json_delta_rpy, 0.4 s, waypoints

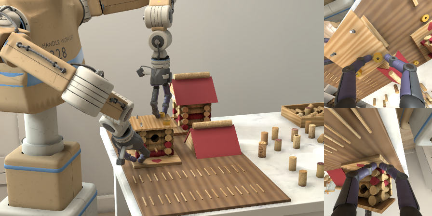R 292 34 36, 6 65 -76, -100 9 0, 4, tips 0 -11 146, 0 10 147. L 335 188 142, 0 0 -100, 26 97 0, 29, tips 0 23 146, 0 -22 147. Base. Camera 706 -1444 658, -21 93 -29, 98 22 -1

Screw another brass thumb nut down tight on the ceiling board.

{"right": {"position": {"x": -1.1, "y": -1.5, "z": -6.2}, "rotation": {"roll": -0.6, "pitch": 0.4, "yaw": 0.0}, "grip": 0.05, "thumb": {"thumb_x": 0.0, "thumb_y": -2.7, "thumb_z": 1.1}, "index": {"index_x": 0.0, "index_y": 0.1, "index_z": 0.1}}, "left": {"position": {"x": 0.2, "y": 0.4, "z": 0.4}, "rotation": {"roll": 0.1, "pitch": 0.1, "yaw": 51.5}, "thumb": {"thumb_x": 0.0, "thumb_y": 0.1, "thumb_z": 0.0}, "index": {"index_x": 0.0, "index_y": 0.3, "index_z": -0.1}}, "base": {"forward": 0.0, "left": -0.1, "turn_left": 0.0}}
